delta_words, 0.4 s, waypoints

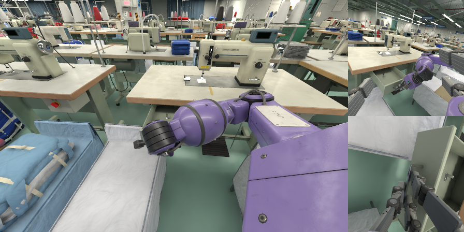R -38 437 353, 0 82 58, 9 -57 81, 8. L -315 109 149, 76 7 64, 61 -39 -69, 128. Camera 479, 0 62 78, 100 0 0

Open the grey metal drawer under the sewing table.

R left 1 down 1 near 5 tipnear 1 open 18 L near 1
